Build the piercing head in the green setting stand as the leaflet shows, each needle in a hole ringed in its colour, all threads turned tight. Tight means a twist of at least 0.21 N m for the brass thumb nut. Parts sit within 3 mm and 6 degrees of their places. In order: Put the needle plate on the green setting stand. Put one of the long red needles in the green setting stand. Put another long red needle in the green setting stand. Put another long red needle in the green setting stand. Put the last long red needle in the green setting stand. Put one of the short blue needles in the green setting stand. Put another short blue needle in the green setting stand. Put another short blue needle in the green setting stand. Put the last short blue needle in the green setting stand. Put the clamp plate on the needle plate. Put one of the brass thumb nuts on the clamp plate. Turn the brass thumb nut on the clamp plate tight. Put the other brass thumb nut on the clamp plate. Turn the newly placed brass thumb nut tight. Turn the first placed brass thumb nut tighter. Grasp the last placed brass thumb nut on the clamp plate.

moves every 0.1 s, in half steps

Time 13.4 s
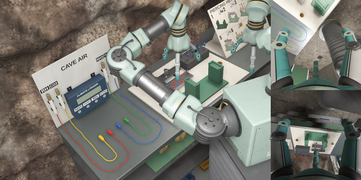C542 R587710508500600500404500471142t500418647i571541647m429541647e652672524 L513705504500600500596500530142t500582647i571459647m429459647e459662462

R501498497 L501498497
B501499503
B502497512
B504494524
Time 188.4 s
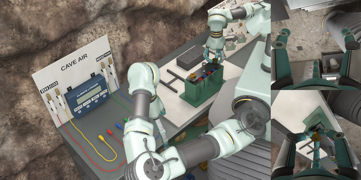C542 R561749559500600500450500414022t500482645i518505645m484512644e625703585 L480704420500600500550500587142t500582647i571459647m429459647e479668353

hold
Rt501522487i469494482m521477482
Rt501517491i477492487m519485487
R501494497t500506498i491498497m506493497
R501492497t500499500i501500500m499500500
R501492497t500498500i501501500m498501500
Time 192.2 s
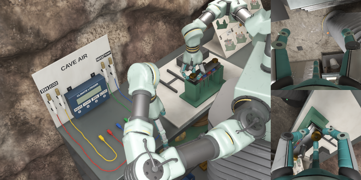C542 R530748534500600500426500568042t500471646i525514647m475514646e581686583 L480704420500600500550500587142t500582647i571459647m429459647e479668353

hold
hold
hold
hold
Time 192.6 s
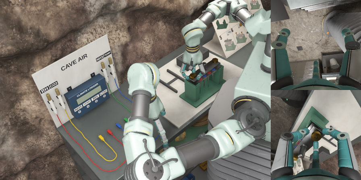C542 R530748534500600500427500568042t500471646i525514647m475514646e581686583 L480704419500600500550500587142t500582647i571459647m429459647e479668353

R503498503
hold
hold
hold
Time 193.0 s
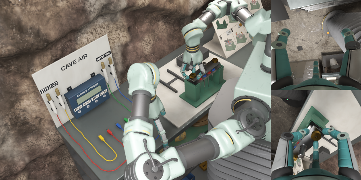C542 R530748535500600500427500568042t500471646i525514647m475514646e581686583 L480704419500600500550500587142t500582647i571459647m429459647e479668353

R502502499500504500500t500504500i496498500m503498500
R500504500500508500500t500512500i489494500m510494500
R501504502500514500500
R501500502501524502500t500512500i489494500m510494500
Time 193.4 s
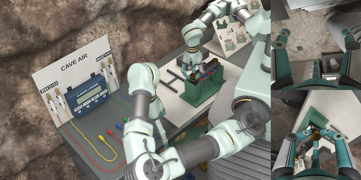C542 R530748535500600500430500572026t500479647i519510648m482511647e581686583 L480704419500600500550500587142t500582647i571459647m429459647e479668353

R502500499501558502500t500504498i494497497m505497498
R502502499500592500500t500514493i481491489m516490490
R500504500500618500500t500523486i468485477m527483480
R501502502500626500500t500525485i463486474m530481477
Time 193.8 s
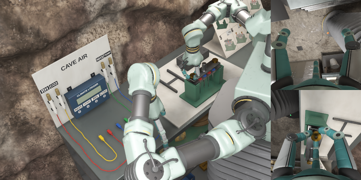C542 R530749534500600500476500597024t500482646i522501646m483510646e581689583 L480704419500600500550500587142t500582647i571459647m429459647e479668353

R501500502500630500500i461491475
R499498504500622500500i465501481
R499498504501588502500t500522487i465503481m527479479
R500498506501546502500t500521488i464503481m526477479
